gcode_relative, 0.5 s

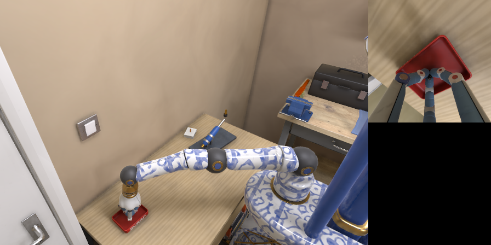R 594 438 26, 9 8 -99, -96 -26 -11, 4, tips 0 -9 146, 9 5 146, -9 5 146. Base. Camera 67 807 977, 45 -66 -60, -82 -57 1

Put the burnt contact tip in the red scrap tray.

G91 G1 X0.1 Y-1.7 Z21.6 A-0.1 B0.0 C-3.6 S16.7
M100 (thumb) 0.0 -10.5 1.4
M100 (index) 10.2 5.9 1.6
M100 (middle) -10.9 6.0 1.9
